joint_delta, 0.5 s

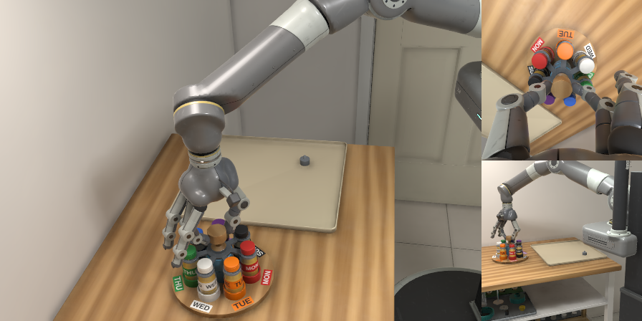R joints -15 61 9 56 -29 74 -26, 740 248 139, 0 0 -100, 88 48 0, 33, tips 0 -29 175, 30 102 173, 0 27 177, -30 95 176. Torso joints 882. Camera 649 1055 864, 3 -82 -57, -100 2 -8

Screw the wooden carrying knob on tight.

R461498418498580498963486t500523492i500493503m500466486r500500500
